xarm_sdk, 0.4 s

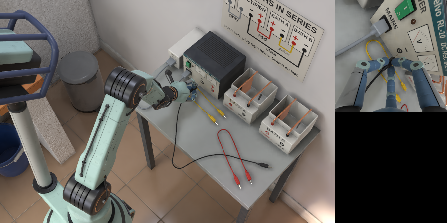R 595 124 897, 78 1 -62, 32 -87 39, 10, tips 0 -14 145, 8 5 143, -14 7 145. Base. Camera -132 -551 2391, 33 39 -86, 71 -70 -4
arm.set_servo_cartesian([594.6, 123.9, 897.0, 148.1, -42.9, 43.0])
arm.set_gripper_position(59)
arm.move_thumb(0.0, -14.1, 145.2)
arm.move_index(8.0, 5.0, 142.9)
arm.move_middle(-13.5, 7.3, 145.4)
base.move(0.0, 0.0, 0.0)

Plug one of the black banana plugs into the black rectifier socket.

arm.set_servo_cartesian([605.7, 125.8, 900.8, 151.1, -40.6, 44.0])
arm.set_gripper_position(0)
arm.move_thumb(0.0, -10.7, 143.6)
arm.move_index(8.6, 5.4, 143.3)
arm.move_middle(-11.2, 2.5, 143.3)
